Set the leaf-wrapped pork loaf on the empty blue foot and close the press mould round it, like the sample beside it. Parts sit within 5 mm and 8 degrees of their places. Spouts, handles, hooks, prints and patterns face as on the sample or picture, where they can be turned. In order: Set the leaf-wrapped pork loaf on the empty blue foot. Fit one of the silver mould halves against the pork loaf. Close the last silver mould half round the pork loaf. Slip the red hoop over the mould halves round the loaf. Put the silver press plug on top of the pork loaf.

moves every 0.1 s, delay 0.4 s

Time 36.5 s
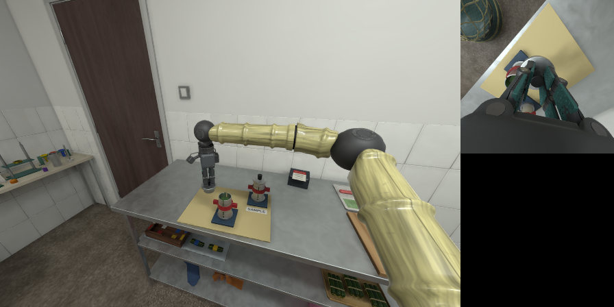C524 R474600399500600501475499597020e583541348

R501512499
hold
hold
hold
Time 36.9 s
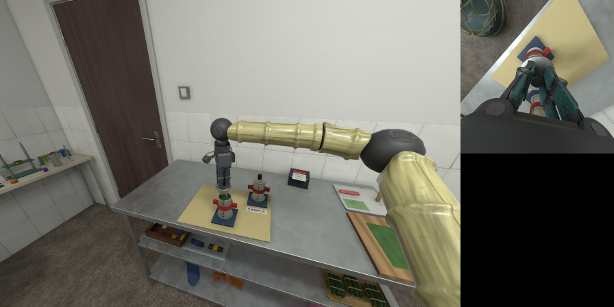C524 R489599394500600501475499597020e598542343

hold
R500504500
R500509500500500499500
R500512500
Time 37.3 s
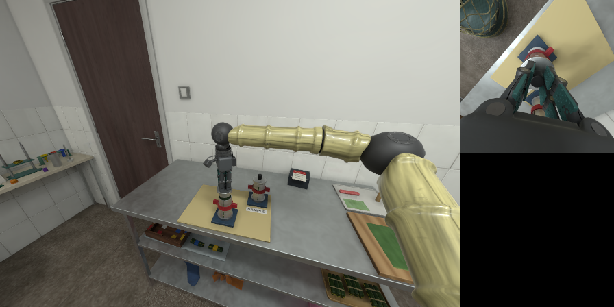C524 R489602393501600500475500597020e599543343

R499513500
R500511500
R500509500
R500505499
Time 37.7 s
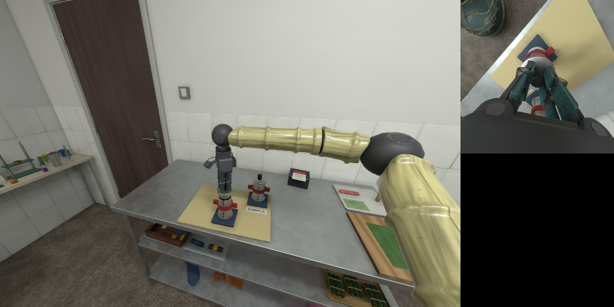C524 R490604393501600500475500597020e599544344

hold
hold
hold
R500501500499500500539
